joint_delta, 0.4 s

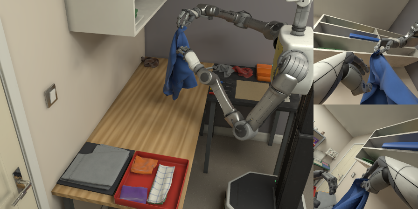R joints 55 69 -33 117 100 -23 -6, 666 -140 602, 39 66 -64, 33 55 76, 0, tips 17 42 134, 26 56 136, 2 53 135, -11 44 128. L joints 21 9 -31 114 -12 -17 50, 632 -43 471, 62 -74 -24, -41 -4 -91, 34, tips 14 -26 134, 25 -76 136, 6 -76 135, -11 -77 132. Torso joints 858. Base. Camera 378 1663 1195, 20 -83 -53, -97 -24 0

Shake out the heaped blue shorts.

R500500501500501499499500t506543475i492472485m504488493r500502501 L488440518489500472519501t500500500i500500500m500500500r500499500 B500500500
